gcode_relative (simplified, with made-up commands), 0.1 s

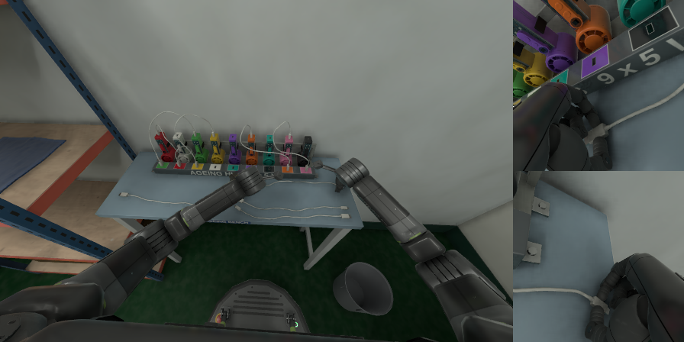R 521 -315 -4, -5 -9 -99, 87 -49 0, 0, tips 18 36 106, 19 59 107, 7 44 71, -10 40 63, -21 39 57. L 488 77 -4, -2 9 -100, -94 -34 -1, 3, tips 18 -34 106, 20 -60 107, 6 -43 72, -10 -40 64, -21 -39 57. Base. Camera 90 3 580, 65 4 -76, 5 -100 0

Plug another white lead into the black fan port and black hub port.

T1 G91 G1 X-1.2 Y0.9 Z6.6 A-0.2 B-0.1 C1.4 S0.0
T1 M100 (thumb) 0.2 1.0 0.1
T1 M100 (middle) 0.0 0.0 -1.0
T1 M100 (little) 0.2 0.5 -1.2
T2 G91 G1 X0.4 Y1.1 Z6.1 A0.3 B0.0 C-1.4 S0.0
T2 M100 (index) 0.4 1.7 0.2
T2 M100 (middle) 0.0 0.0 -0.9
